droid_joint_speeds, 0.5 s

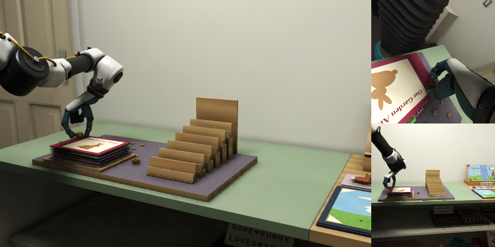R joints 15 36 79 71 -106 -102, 370 -381 80, 0 0 -100, -22 98 0, 30, tips 15 24 124, 24 70 125, 6 69 125, -10 40 66, -21 39 60. Torso joints 432. Base. Camera -793 -989 400, 95 21 -23, 21 -98 -1

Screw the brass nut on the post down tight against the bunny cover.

[-0.05, 0.04, 0.05, 0.07, 0.10, 0.12, 0.81, 0.000, 0.014, 0.000, 0.000, -0.010, 0.000, 0.000, -0.015, 0.000, 0.000, 0.000, 0.000, 0.000, 0.000, 0.000, 0.000, 0.000, 0.000, 0.000]
